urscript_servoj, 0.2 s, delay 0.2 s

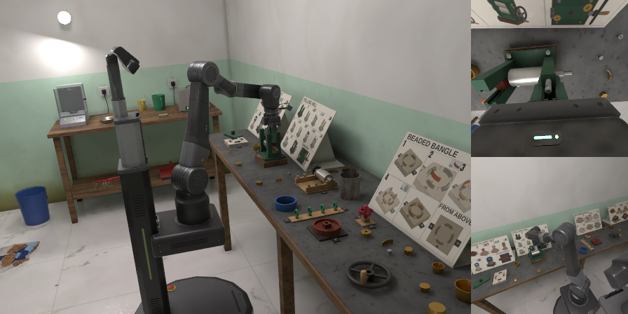R joints -33 25 79 0 76 31, 492 203 129, 0 0 -100, 4 -100 0, 19. Torso joints 314. Base. Camera -61 -1618 688, 19 93 -32, 97 -22 -8
servoj([-0.5779, 0.4288, 1.3791, -0.0023, 1.3330, 0.5357])
rq_move(211)
set_torso([0.314])
set_base([0.000, 0.000, 0.0000])

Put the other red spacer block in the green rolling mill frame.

rq_move(188)
